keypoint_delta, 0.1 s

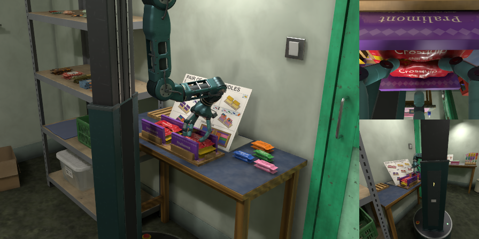R 60 642 1552, -36 88 -32, 25 -24 -94, 71, tips 0 -44 152, 38 22 152, -38 22 152. Base. Camera 730, 0 34 94, 100 -1 0

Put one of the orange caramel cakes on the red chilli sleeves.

R500494500500503506502502497t500498500i502501500m498501500 B500500500
